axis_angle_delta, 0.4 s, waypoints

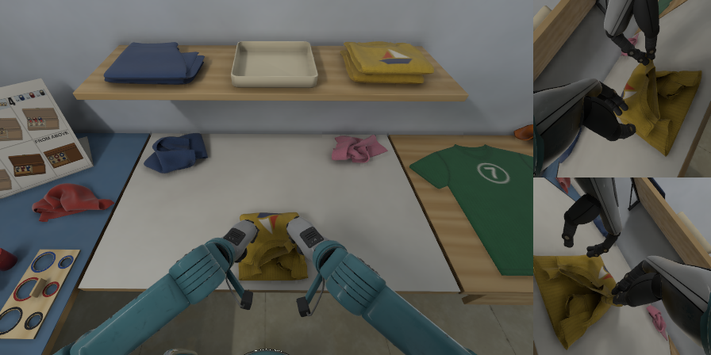R 387 -74 98, 35 0 -94, 83 47 30, 0, tips 12 40 126, 23 49 125, 2 53 127. L 380 51 74, 19 0 -98, -89 43 -17, 30, tips 15 -24 124, 21 -69 125, 4 -69 125. Base. Head 0 50. Camera 119 0 645, 65 0 -76, 0 -100 0

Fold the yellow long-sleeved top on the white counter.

right position: 0.0 0.0 0.0; rotation: -0.06 0.78 0.63 0.5; thumb: 0.5 2.4 -0.9; index: -0.3 -1.1 -0.5; middle: 0.2 -1.1 -0.5
left position: -0.4 -0.3 -2.7; rotation: -0.09 0.89 0.46 5.2; gripper: 2.9; thumb: 0.0 0.0 0.0; index: 0.0 0.0 0.0; middle: 0.0 0.0 0.0
base: 0.0 0.0 0.0
head: 0.0 -0.1
